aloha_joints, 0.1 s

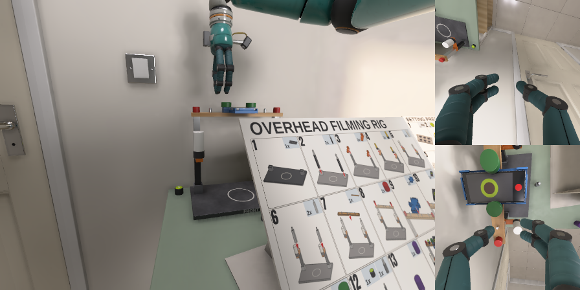R joints 106 87 -64 87 -81 106 59, 495 -411 347, 9 -7 -99, -84 53 -11, 42, tips 0 -30 146, 12 29 146, -12 29 146. L joints 149 -11 96 49 103 109 64, 575 -3 533, 38 -18 -91, 42 91 0, 28, tips 0 23 145, 12 -22 147, -12 -22 147. Torso joints 451. Base. Head -46 11. Camera 170 -67 269, 69 -70 -18, -72 -70 0
[2.603, -0.187, 1.673, 0.847, 1.803, 1.894, 1.118, 0.22, 0.000, 0.023, 0.145, 0.012, -0.022, 0.147, -0.012, -0.022, 0.147, 1.844, 1.520, -1.124, 1.525, -1.412, 1.853, 1.022, 0.33, 0.000, -0.030, 0.146, 0.012, 0.029, 0.146, -0.012, 0.029, 0.146, 0.451, 0.000, 0.000, 0.000, -0.800, 0.184]

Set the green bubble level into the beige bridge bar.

[2.601, -0.187, 1.674, 0.846, 1.803, 1.893, 1.118, 0.22, 0.000, 0.023, 0.145, 0.012, -0.022, 0.147, -0.012, -0.022, 0.147, 1.875, 1.359, -1.143, 1.444, -1.470, 1.886, 0.996, 0.34, 0.000, -0.030, 0.145, 0.012, 0.029, 0.146, -0.012, 0.028, 0.146, 0.451, 0.000, 0.000, 0.000, -0.798, 0.185]
